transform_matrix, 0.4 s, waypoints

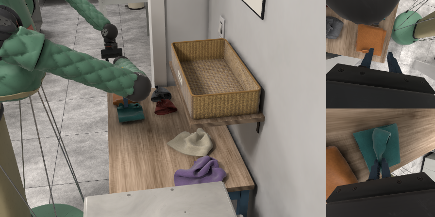R 493 230 829, 2 -48 -88, 4 -88 48, 8. L 443 413 935, 1 -37 -93, -100 -1 0, 40. Base. Camera 495 -1550 1871, 9 85 -52, 99 -12 -3
right matrix: 0.999 0.040 0.019 0.493 0.044 -0.878 -0.476 0.230 -0.003 0.476 -0.879 0.829; gripper: 0.008
left matrix: 0.010 -1.000 0.006 0.443 -0.927 -0.012 -0.374 0.413 0.374 -0.002 -0.927 0.935; gripper: 0.040
base: 0.000 0.000 0.000

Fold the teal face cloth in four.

right matrix: 0.999 0.040 0.019 0.493 0.045 -0.867 -0.497 0.233 -0.003 0.498 -0.867 0.815; gripper: 0.005
left matrix: 0.011 -1.000 0.006 0.443 -0.927 -0.012 -0.374 0.413 0.374 -0.002 -0.927 0.936
